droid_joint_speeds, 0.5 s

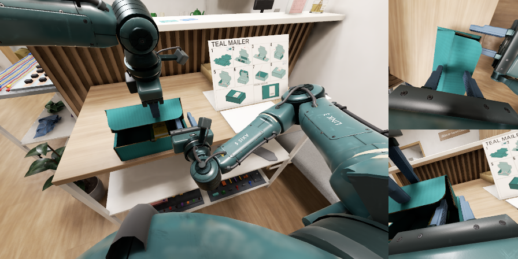R joints 80 33 -114 133 -22 -105 107, 463 -104 940, 100 -1 -1, -1 -100 -2, 30. L joints 120 10 -103 94 98 -78 -8, 472 -22 1000, 35 0 -94, -94 0 -35, 50. Torso joints 305. Base. Head -18 44. Camera 107 -25 1237, 68 -22 -69, -31 -95 0

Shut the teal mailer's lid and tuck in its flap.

[0.27, 0.74, 0.27, 0.16, 0.83, 0.94, 0.01, 0.73, 0.00, 0.00, 0.00, 0.00, 0.00, 0.00, 0.00, 0.55, 0.001, 0.000, 0.000, 0.000, 0.00, 0.00]
